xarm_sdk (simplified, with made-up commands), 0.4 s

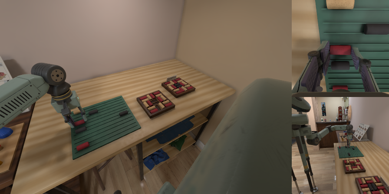R 685 -61 43, 0 0 -100, -26 -97 0, 43. Base. Camera 217 -59 475, 55 -53 -65, -70 -72 0
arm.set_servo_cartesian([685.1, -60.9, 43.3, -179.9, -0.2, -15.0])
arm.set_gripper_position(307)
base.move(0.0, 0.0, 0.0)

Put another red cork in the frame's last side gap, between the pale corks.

arm.set_servo_cartesian([669.1, -89.5, 73.7, -180.0, -0.3, -7.9])
arm.set_gripper_position(274)
base.move(0.0, 0.3, 0.0)
